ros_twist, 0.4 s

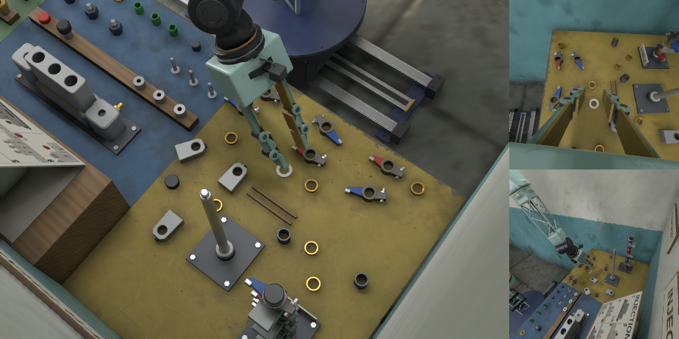R 717 529 108, 9 49 -87, 99 -15 2, 45. Camera 1136 862 1223, -28 -29 -91, -62 78 -6

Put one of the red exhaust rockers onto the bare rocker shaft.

twist: {linear: {x: -0.097, y: 0.031, z: -0.061}, angular: {x: 0.00, y: 0.01, z: 0.04}}
gripper: {position: 0.045}
